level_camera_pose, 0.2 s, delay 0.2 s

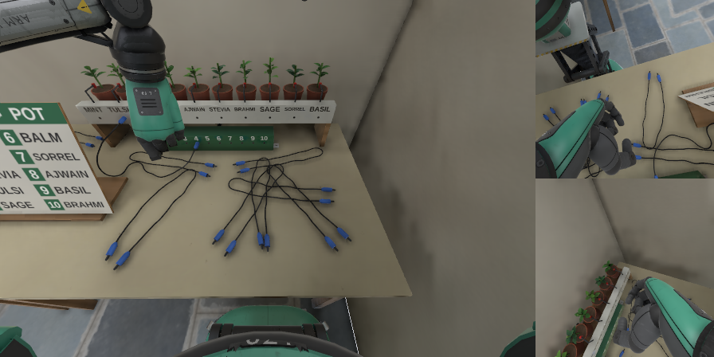R 29 29 455, -47 68 56, 87 47 16, 14, tips 17 27 106, 17 68 108, 6 43 74, -10 40 66, -21 39 60. L -234 244 315, -34 81 49, -20 -57 80, 14, tips 17 -27 106, 17 -67 107, 7 -44 74, -10 -40 66, -22 -39 60. Base. Head 0 43. Camera 490, 0 77 64, 100 0 0
R507507364453568556587547516014t500500500i500500500m500500500r500500500l500500500 L442561329466581549480443580014t500500500i500500500m500500500r500500500l500500500 B500500500 E500500

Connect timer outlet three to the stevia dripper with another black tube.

R507509364455568558588546515014t500500501 L442566331458586530455452575014i501500500m500500499r500500499l501500499
